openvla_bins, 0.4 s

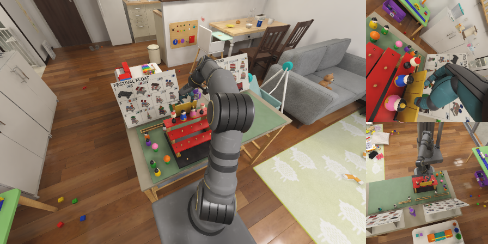R 22 -108 717, 17 51 84, -99 8 15, 19, tips 13 17 105, 13 62 106, 5 36 62. Base. Camera 728, 0 -67 -74

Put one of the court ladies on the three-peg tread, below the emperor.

116 125 127 125 164 176 61 128 128 128 128 128 128 128 128 128 128 128 128
